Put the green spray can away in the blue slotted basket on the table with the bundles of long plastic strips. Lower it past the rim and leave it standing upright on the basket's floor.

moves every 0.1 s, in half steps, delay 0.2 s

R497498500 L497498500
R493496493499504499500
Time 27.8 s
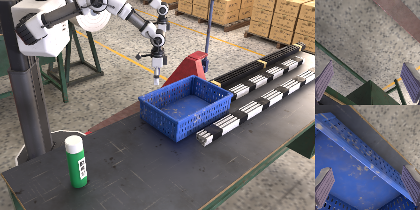C531 R505683608500600500507500600096e437586612 L513683732500600500507500600096e446586736

R486492483499512499500
R476484467497518497500
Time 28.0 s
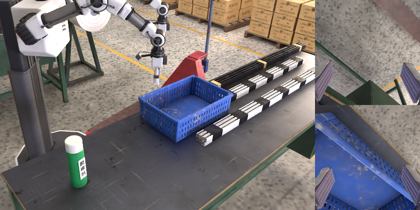C531 R505683607500600500508500600096e437586612 L514683732500600500507500600096e446586736

R468480453494520497500
R461476443494524497500
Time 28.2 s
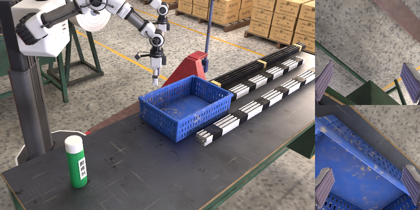C531 R503681604501600499514501599096e436583610 L514683732500600500507500600096e446586736

R456474434494526497500
R453472429494528497500
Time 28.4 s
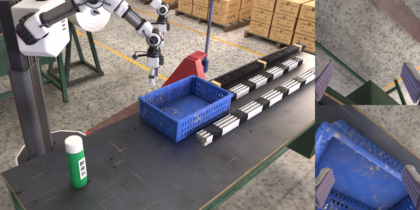C531 R500679599502600497522502598096e433579606 L513683732500600500507500600096e446586736

R453474426494530497500
R452474424494532497500
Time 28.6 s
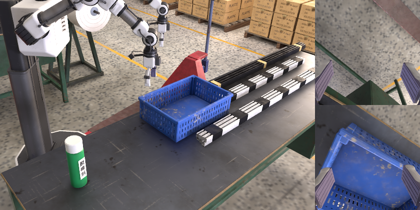C531 R495677591503600495531503595096e429575601 L513683732500600500507500600096e446586736

R452476424492532497500
R452476424492534497500
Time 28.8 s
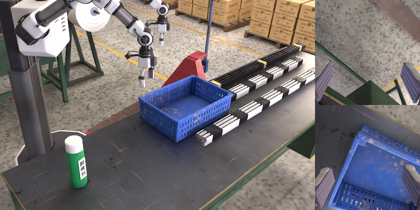C531 R491674583504600494542504591096e425572594 L513683732500600500507500600096e446586736

R450478426492536497500
R450478426492536497500
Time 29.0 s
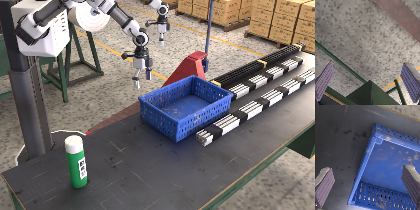C531 R486672575505599491552505585096e421570588 L513683732500600500507500600096e446586736

R452480424492536497500
R450480423489538497500
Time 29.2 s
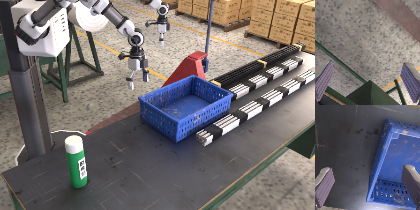C531 R482670568505599488563506578096e416568581 L513683732500600500507500600096e446586736

R450482423489540497500
R449482424490540496500
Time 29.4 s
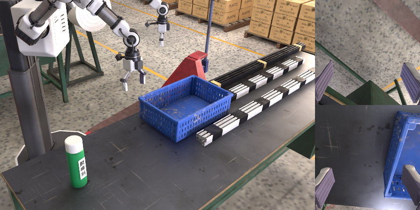C531 R477668560505599485572507569096e410567574 L513683732500600500507500600096e446586736

R449484424492540497500
R449486424492538497500
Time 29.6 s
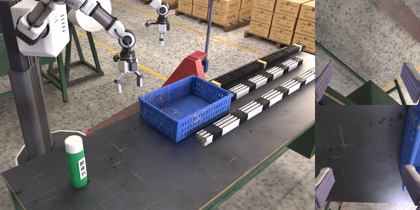C531 R472667552504598482582507557096e405568567 L514683732500600500507500600096e446586736

R450486423489538497500
R450486423489538497500
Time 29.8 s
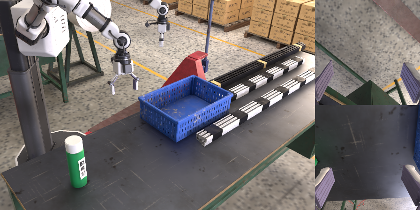C531 R468666544503598480589507546096e399569561 L513683731500600500507500600096e446586736

R449488424490538498500
R449490424492536497500
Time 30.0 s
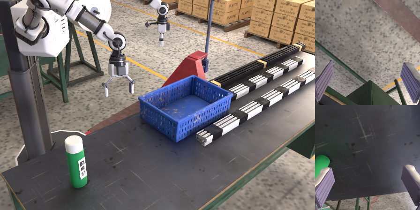C531 R463665536502597476594506534096e394571555 L513683731500600500507500600096e446587736

R447492423492536497500
R447494423492534497500
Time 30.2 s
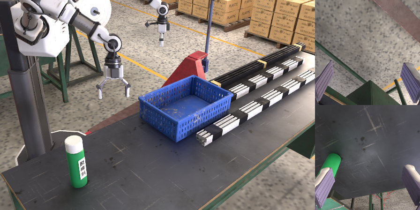C531 R458664528500597474598506521096e388574549 L513683732500600500507500600096e446587736

R447494423490534498500
R449494424490532498500
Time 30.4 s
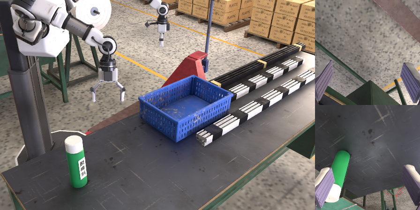C531 R453664520498596473599504509096e382578544 L513683731500600500507500600096e446587736

R452494427492530497500
R454496436493528498500
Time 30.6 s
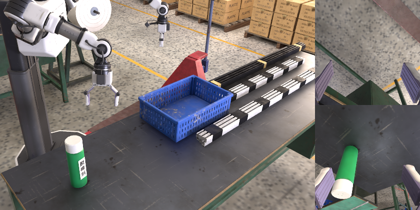C531 R449663512496595470600503498096e378582540 L513683731500600500507500600096e446587736

R460498444493526498500
R468498456493522498500
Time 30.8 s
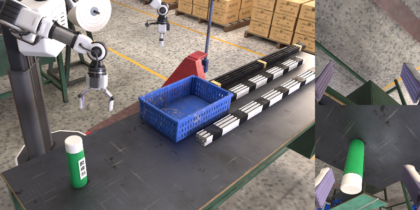C531 R445663505495595469599502488096e373586536 L513683731500600500507500600096e446587736

R475498468493520498500
R482496481494516500500
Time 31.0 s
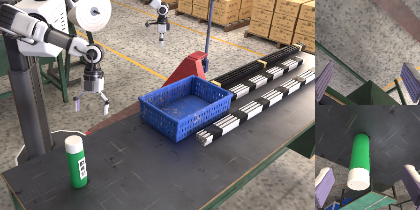C531 R442663500493595468598500480096e371589534 L513683731500600500507500600096e446587736

R490498493
hold
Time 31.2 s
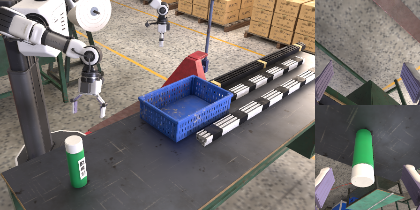C531 R440663497492594467597500475096e370590534 L513683731500600500507500600096e446587736

hold
hold
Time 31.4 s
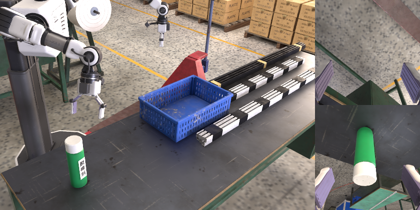C531 R440664497491594467596500474096e371590534 L513683732500600500507500600096e446587736

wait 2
R494494506
hold
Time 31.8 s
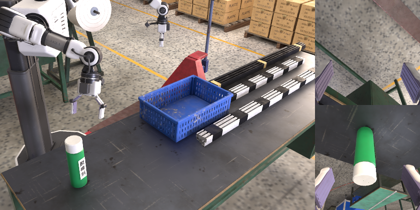C531 R440664497491594467596500474096e371590534 L513683731500600500507500600096e446587736

hold
R496496501
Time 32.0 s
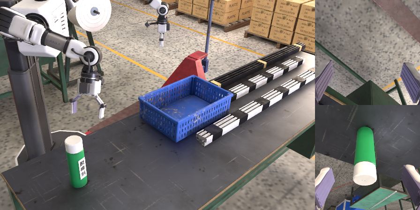C531 R440663497491594467596500474096e370590533 L513683731500600500507500600096e446587736

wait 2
R489504489
R482512473
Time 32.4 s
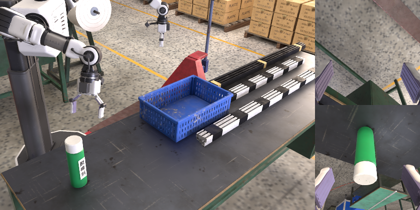C531 R440663497491594467596500474096e370590533 L513683731500600500507500600096e446587736

R474524453
R470534440
